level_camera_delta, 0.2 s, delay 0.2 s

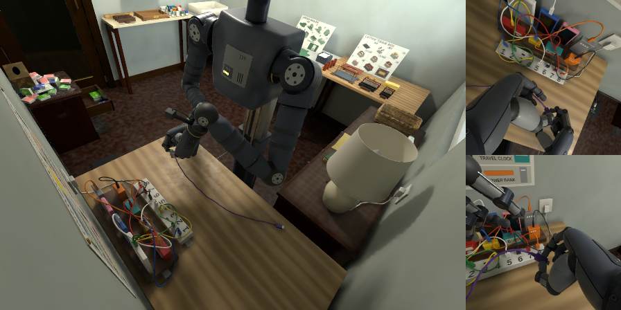R -164 683 634, -5 80 -60, -99 -14 -10, 3, tips 18 34 106, 19 58 108, 6 45 63, -10 42 56, -22 42 51. L -150 587 584, -50 60 62, 8 -68 73, 15, tips 15 -26 124, 15 -68 125, 7 -44 74, -10 -40 67, -21 -39 60. Base. Camera 856, 9 72 69, 99 -12 0

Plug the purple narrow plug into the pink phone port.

R463480474486514498497t501506498i501494497m500499500r500500500l500500500 L492503509500500500499t500501500i500500500m500500500r500500500l500500500 B500500500
